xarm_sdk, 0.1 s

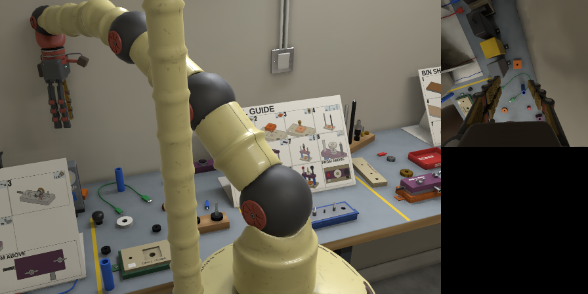R 763 306 281, -4 1 -100, 94 -35 -4, 62. Base. Camera -531 336 765, 83 -34 -44, -39 -92 -3
arm.set_servo_cartesian([763.1, 305.8, 281.3, -177.6, 0.2, 69.5])
arm.set_gripper_position(398)
base.move(0.0, 0.0, 0.0)

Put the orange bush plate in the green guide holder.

arm.set_servo_cartesian([762.5, 306.1, 260.4, -177.7, 0.2, 69.5])
base.move(0.0, 0.1, 0.0)
